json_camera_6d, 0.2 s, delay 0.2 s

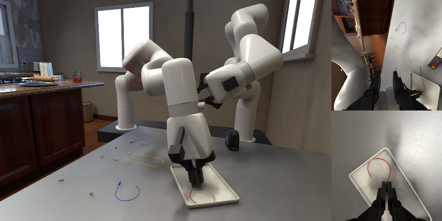R 73 158 485, 18 98 2, -90 15 41, 4. L 99 -40 636, -88 46 4, 46 87 18, 26. Camera 1113, 2 -97 -22
{"right": {"position": [0.073, 0.158, 0.485], "rotation": [-0.403, 0.091, -0.911, -0.898, 0.152, 0.413], "gripper": 0.004}, "left": {"position": [0.099, -0.040, 0.636], "rotation": [-0.046, -0.174, 0.984, 0.464, 0.868, 0.176], "gripper": 0.026}}

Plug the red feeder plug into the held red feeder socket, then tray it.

{"right": {"position": [0.073, 0.158, 0.485], "rotation": [-0.403, 0.090, -0.911, -0.898, 0.152, 0.412], "gripper": 0.019}, "left": {"position": [0.099, -0.040, 0.636], "rotation": [-0.047, -0.174, 0.984, 0.464, 0.868, 0.176], "gripper": 0.026}}
